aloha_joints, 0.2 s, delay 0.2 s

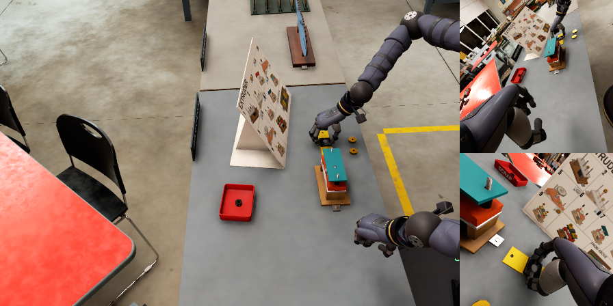R joints 72 53 -103 110 32 -49 68, 518 -188 856, 0 0 -100, 97 25 0, 36, tips 15 21 124, 24 71 125, 7 72 125, -10 41 64, -21 39 58. L joints 24 108 -45 134 97 -28 -13, 361 324 1000, 0 0 -100, -76 65 0, 13, tips 17 -27 106, 17 -68 108, 7 -43 74, -10 -40 66, -21 -39 59. Torso joints 741. Base. Camera 488 973 1923, 23 -68 -70, -96 -25 -7
[0.422, 1.881, -0.783, 2.337, 1.694, -0.495, -0.227, 0.14, 0.017, -0.027, 0.106, 0.017, -0.068, 0.108, 0.007, -0.043, 0.074, -0.010, -0.040, 0.066, -0.021, -0.039, 0.059, 1.254, 0.918, -1.797, 1.924, 0.564, -0.849, 1.185, 0.37, 0.015, 0.021, 0.124, 0.024, 0.071, 0.125, 0.007, 0.072, 0.125, -0.010, 0.041, 0.064, -0.021, 0.039, 0.058, 0.741, 0.000, 0.000, 0.000]

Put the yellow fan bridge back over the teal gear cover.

[0.423, 1.881, -0.784, 2.337, 1.696, -0.494, -0.229, 0.14, 0.018, -0.027, 0.106, 0.018, -0.068, 0.108, 0.007, -0.043, 0.075, -0.010, -0.040, 0.066, -0.021, -0.039, 0.059, 1.321, 0.937, -1.766, 1.995, 0.653, -0.922, 1.148, 0.21, 0.017, 0.041, 0.119, 0.023, 0.061, 0.123, 0.006, 0.062, 0.122, -0.010, 0.040, 0.060, -0.020, 0.040, 0.054, 0.741, 0.000, 0.000, 0.000]
